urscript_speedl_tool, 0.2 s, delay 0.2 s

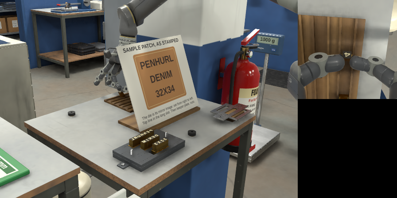R -100 409 1171, -13 98 -13, -71 0 70, 7, tips 0 -17 158, 30 116 164, 0 14 160, -30 115 165. Base. Camera 446, 0 35 94, 100 -1 0

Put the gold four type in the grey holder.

speedl(in_tool([-0.018, 0.001, -0.004, -0.01, 0.05, -0.01]), a=5)
rq_move(248)
set_thumb([0.000, 0.000, 0.000])
set_index([0.000, 0.000, 0.000])
set_middle([0.000, 0.000, 0.000])
set_ring([0.000, 0.000, 0.000])
set_base([0.000, 0.000, 0.00])
